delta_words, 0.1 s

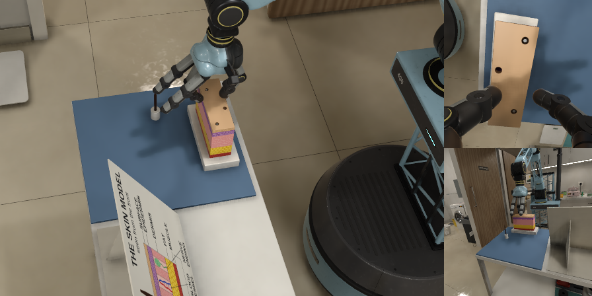R 66 1240 1114, -4 100 -1, -94 -4 -33, 39, tips 0 -33 176, 30 123 159, 0 30 178, -30 124 158. Camera 2237, 6 79 61, 100 -7 0

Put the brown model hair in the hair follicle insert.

R left 28 up 5 away 13 tipaway 1 ccw 15 tipleft 5 close 11t500506500i500502498m500494500r500501499
